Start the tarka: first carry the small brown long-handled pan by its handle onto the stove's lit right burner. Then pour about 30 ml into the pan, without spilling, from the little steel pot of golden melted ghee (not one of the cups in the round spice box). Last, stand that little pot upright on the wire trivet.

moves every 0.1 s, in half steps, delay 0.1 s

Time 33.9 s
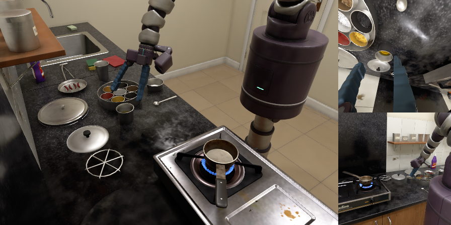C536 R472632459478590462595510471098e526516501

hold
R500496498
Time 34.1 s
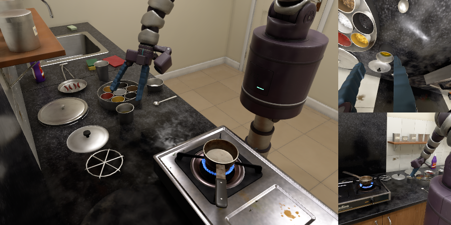C536 R471632460478590462595511471098e525516501

R500498498
R499508494
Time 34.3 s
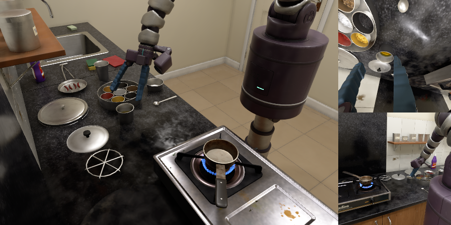C536 R471632460478590462595511470098e525516501

R499524487500500500497e487522478
R497542481e481536467
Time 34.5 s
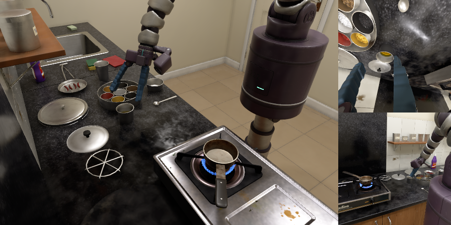C536 R471633459478590462595511470098e525517500

R496556476500500500495e481550458
R494554476e486554455
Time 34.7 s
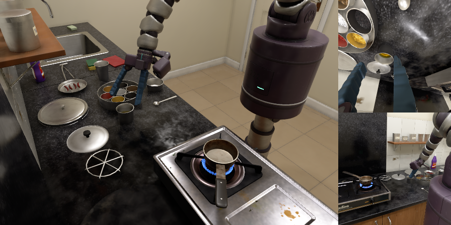C536 R470638457478590462595510471095e523520496

R492548482500500502495e491550461
R487534486e489538468
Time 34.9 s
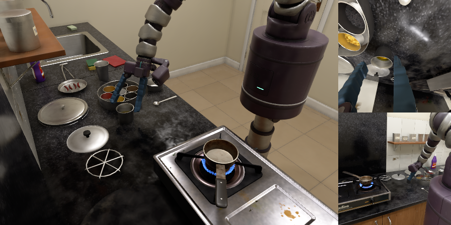C536 R469645454479590462595510471091e521526492

R490524491501500502497
R491512496
